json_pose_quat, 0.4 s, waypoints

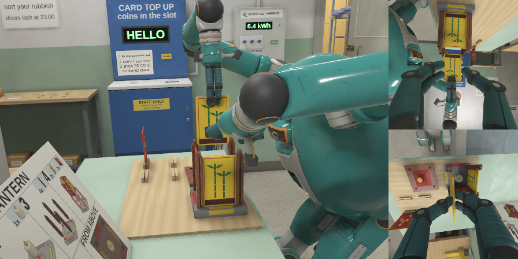R 376 77 298, 0 10 -99, 1 99 10, 0, tips 0 -6 144, 12 7 146, -12 7 146. L 372 293 259, 2 -87 -49, 100 2 0, 31, tips 0 25 145, 12 -24 147, -12 -24 147. Base. Camera 512 952 464, -9 -96 -27, -99 10 -3
{"right": {"position": [0.376, 0.077, 0.298], "rotation": [0.002, -0.003, -0.999, -0.052], "gripper": 0.000, "thumb": [0.000, -0.006, 0.144], "index": [0.012, 0.007, 0.146], "middle": [-0.012, 0.007, 0.146]}, "left": {"position": [0.372, 0.293, 0.259], "rotation": [0.361, 0.605, 0.618, -0.350], "gripper": 0.031, "thumb": [0.000, 0.025, 0.145], "index": [0.012, -0.024, 0.147], "middle": [-0.012, -0.024, 0.147]}, "base": [0.000, 0.000, 0.000]}

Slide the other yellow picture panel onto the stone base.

{"right": {"position": [0.377, 0.078, 0.225], "thumb": [0.000, 0.023, 0.125], "index": [0.012, -0.019, 0.132], "middle": [-0.012, -0.018, 0.132]}, "left": {"thumb": [0.000, 0.024, 0.145]}}
